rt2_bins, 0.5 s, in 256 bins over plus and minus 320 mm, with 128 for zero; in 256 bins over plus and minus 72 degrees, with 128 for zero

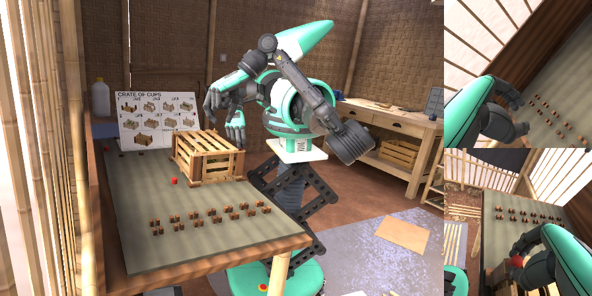R 255 121 161, -16 6 -98, 22 97 2, 13, tips 15 32 124, 24 58 125, 6 61 125, -10 43 56, -22 42 51. L 388 407 333, 0 0 -100, -100 1 0, 25, tips 15 -27 125, 23 -67 125, 7 -66 126, -10 -40 66, -21 -39 59. Base. Camera 507 1180 512, -15 -93 -32, -99 14 8

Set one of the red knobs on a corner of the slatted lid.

0 128 128 128 128 128 128 211 128 120 130 129 132 129 128 133 130 128 128 128 128 128 128 128 128 128 128 128 128 190 128 128 128 128 128 128 128 128 128 128 128 128 128 128 128 128 128 128
